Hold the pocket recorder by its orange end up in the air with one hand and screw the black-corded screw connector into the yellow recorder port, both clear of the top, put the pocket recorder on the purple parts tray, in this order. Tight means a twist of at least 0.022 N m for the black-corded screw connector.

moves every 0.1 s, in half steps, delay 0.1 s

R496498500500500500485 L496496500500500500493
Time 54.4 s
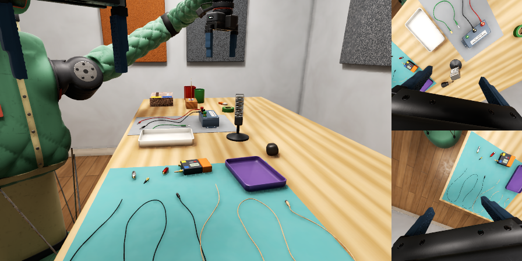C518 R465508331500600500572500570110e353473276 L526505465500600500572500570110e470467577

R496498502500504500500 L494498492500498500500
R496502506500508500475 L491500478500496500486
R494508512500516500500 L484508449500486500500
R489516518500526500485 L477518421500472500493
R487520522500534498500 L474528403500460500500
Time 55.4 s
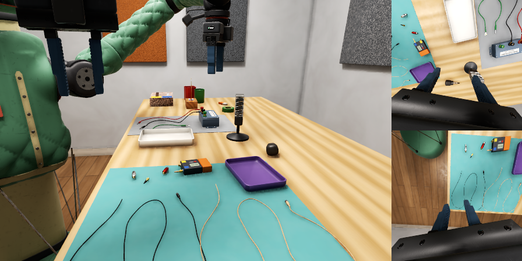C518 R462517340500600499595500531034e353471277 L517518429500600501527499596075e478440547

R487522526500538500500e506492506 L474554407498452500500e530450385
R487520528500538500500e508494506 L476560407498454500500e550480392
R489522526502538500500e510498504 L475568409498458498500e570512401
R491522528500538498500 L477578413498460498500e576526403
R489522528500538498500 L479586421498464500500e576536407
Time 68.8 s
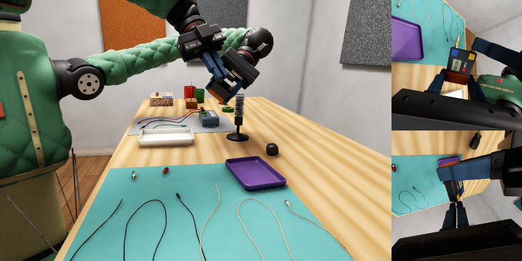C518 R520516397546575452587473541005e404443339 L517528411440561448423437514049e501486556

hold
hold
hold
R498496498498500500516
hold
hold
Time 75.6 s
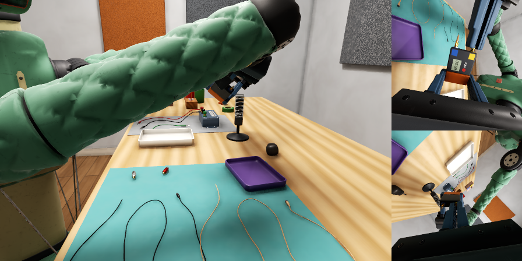C518 R519517399477548585420442512005e417529312 L517528411440561448423437514049e500486557

R496498502475552591500
R496498502475552591500e496450498
R496498502475552591500
R498496502475552591500e498446504
R498498502475552589500
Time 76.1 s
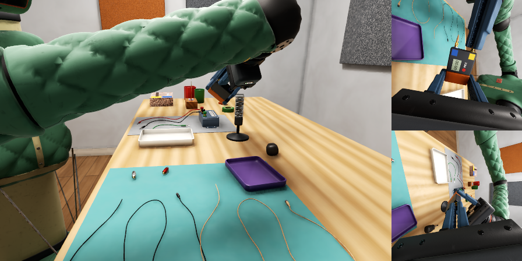C518 R519517399477548584490413548005e415517309 L517528411440561448423437514049e501486557

R496498502475552591500e502446510
R496498502475552591500
R496496502477552591500e501446514
R496496502477552589500
R496498502477548583500e509474516
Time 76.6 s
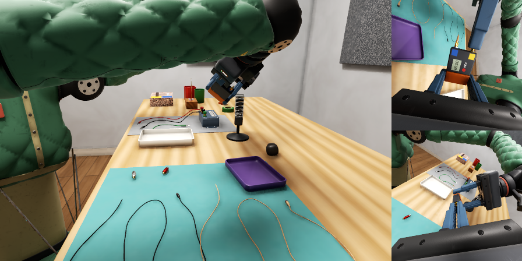C518 R519517399477548585579458545005e412499309 L517528411440561448423437514049e501487557

R496498502477546583500e513496517
R498498502477546583500e515508517
R498498502477548583500e513506515
R496498502479548581500e510504510
R496498502479548583500e514506513
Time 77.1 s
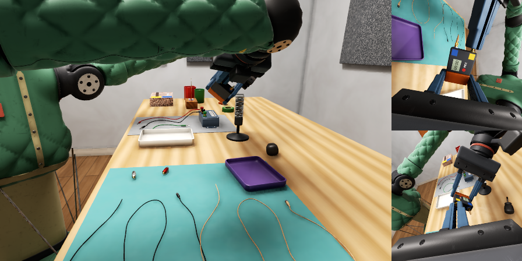C518 R519517399477548584594532508005e412497309 L517528411440561448424437514049e501487557

R496496502479546583500e511500514
R496498502479540573510
R498498502486524542508
R496498502495510514500
R496496500500502502500
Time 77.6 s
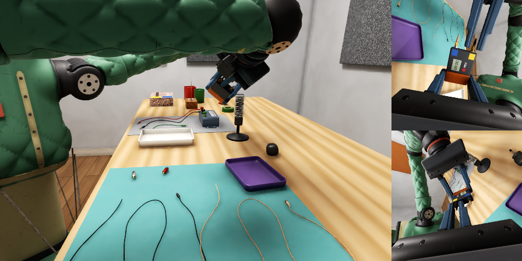C518 R519517399476548584560576474015e412493310 L517528411440561448424437514049e501487557

R496496498502494488500
R498496500512474454500
R496498500521458425500
R496498500523450411500
R496496500526446407500e522570511
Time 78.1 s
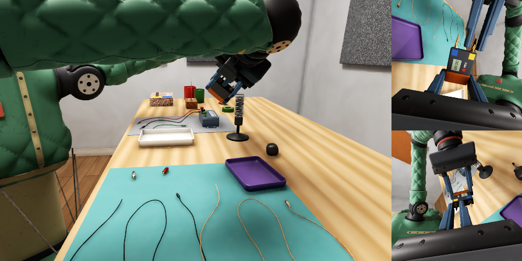C518 R519517399477548585581558489013e412499309 L517528411440561448423437514049e501486557

R496496500526446407500
R498498502526446407500
R498498500526448405500e521562517
R498496500526448405500
R496496500526446405500
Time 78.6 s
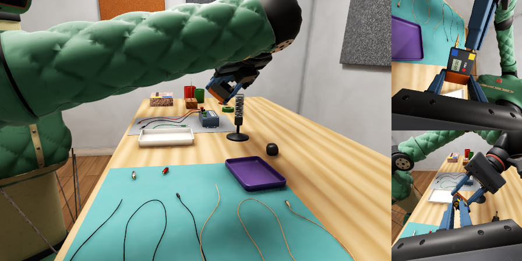C518 R519517399477548584586469541013e415518309 L517528411440561448424437514049e501486557

R496500502523448409500e523558527
R496498502524446407500
R496496500526446407500
R496494500525448409500e519548529
R496496502526448407500
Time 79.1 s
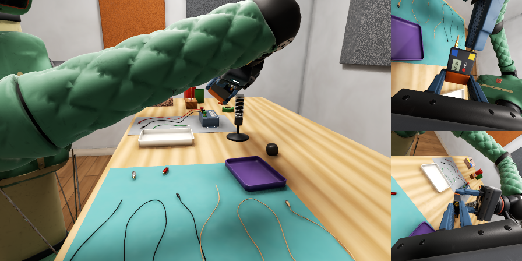C518 R519517399477548584510415552013e418532314 L517528411440561448423437514049e500487557

R496496502524448407500
R496500502524448407500e521546535
R498498500524448407500
R496496500526446407500e517534533
R496496500525446409500
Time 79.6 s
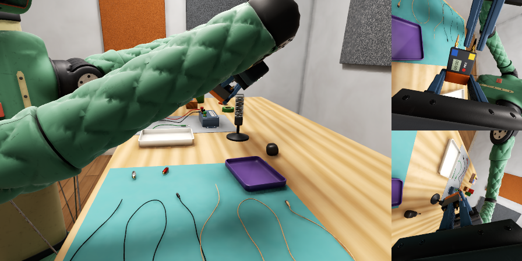C518 R519517399478549585432430522013e420541318 L517528411440561448424437514049e501487557

R496496500523448409500
R498496502524448405500
R498496502526448407500e515526535
R496498502526446405500
R496496500524448407500
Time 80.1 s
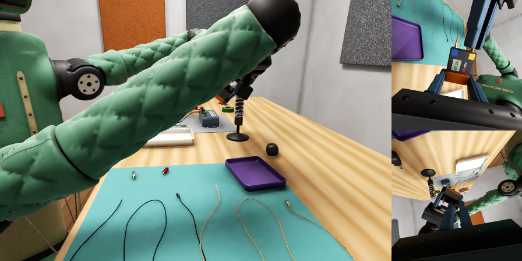C518 R519517399477548585406512468013e423551326 L517528411440561448424437514049e501486557

R496498500524448407500
R496496502523450413500e509500514
R496498502523450413500e506492504
R496494498523452415500
R496496500514470446500
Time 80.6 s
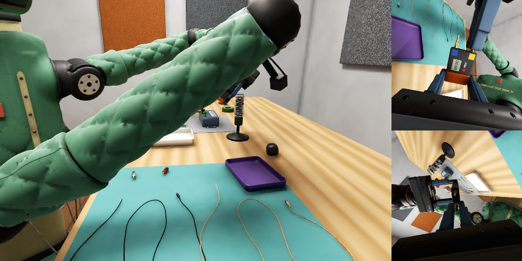C518 R519517399477548585465577447013e425554329 L517528411440561448424437514049e501487557

hold
hold
R496496500500500500487
hold
hold
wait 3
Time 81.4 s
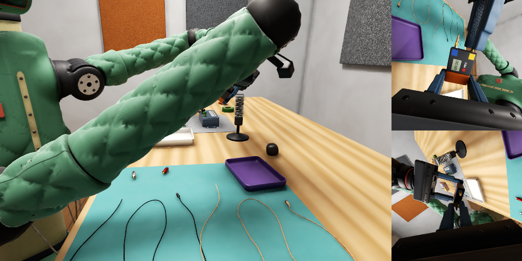C518 R519517399477548585484584448013e425555330 L517528411440561448424437514049e501487557

hold
hold
hold
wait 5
R496496500491520536500e497472482
R496496500481542573500
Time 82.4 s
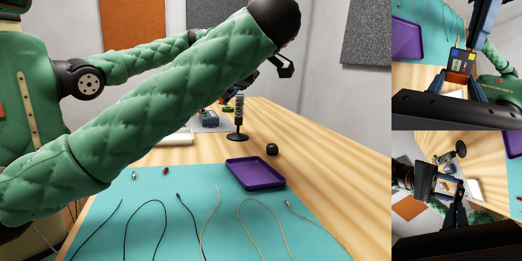C518 R519517399477548585475581447005e424553329 L517528411440561448424437514049e501486557

R496496498474552593500e491460472
R496496500474552593500
R498496500475552591500
R498496500474552593500e497462484
R496496500474552593500
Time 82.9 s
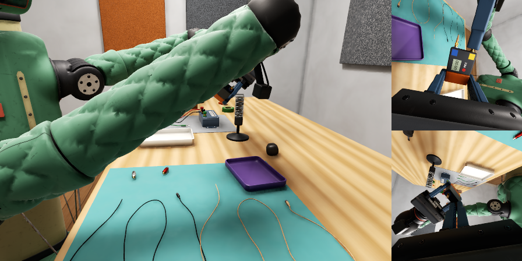C518 R519517399477548585408517465005e422545321 L517528411440561448424437514049e501486557

R496496500475552591500
R496496500475552591500e498460488
R496496500474552593500
R496496500474552595500e496452488
R496498500474552595500
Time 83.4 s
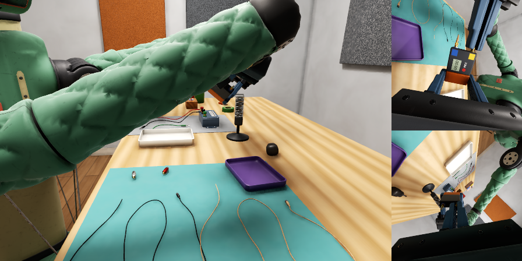C518 R519517399477548585416446508005e419537316 L517528411440561448423437514049e501486557

R496496500474552593500e496454492
R496496500474552593500
R496496500474552593500e500450496
R496498500474552595500
R498496500474552593500e498442500
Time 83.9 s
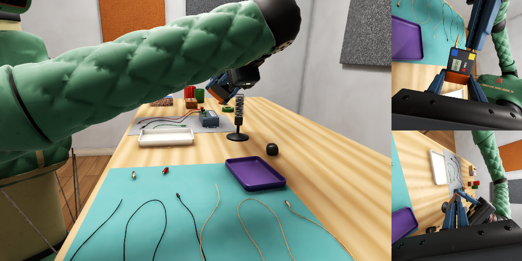C518 R519517399476548585505414550005e416522310 L517528411440561448424437514049e501486557

R496496500475552591500
R496496500475552591500
R496496500474552595500e502446510
R496496500474552593500
R496496502472552593500
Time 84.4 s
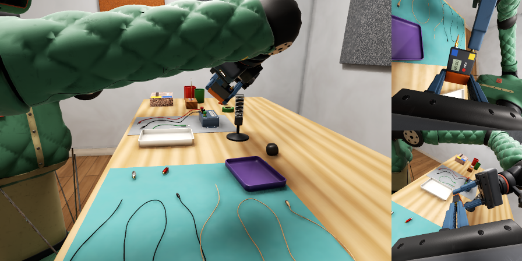C518 R519517399476547585583465543005e413506309 L517528411440561448424437514049e501487557

R496496500475552591500e503448516
R496496500474552593500
R496496500474552593500e507468518
R496496502475550591500e511492516
R498498500475552591500e512506512
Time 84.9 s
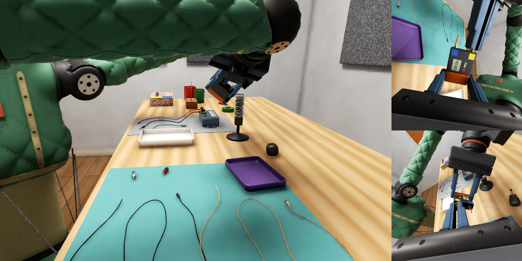C518 R519517399476548585589546498005e412494310 L517528411440561448424437514049e501487557

R498498500477548585510e512510512
R496496500486532556508
hold
hold
R496498500502496494500
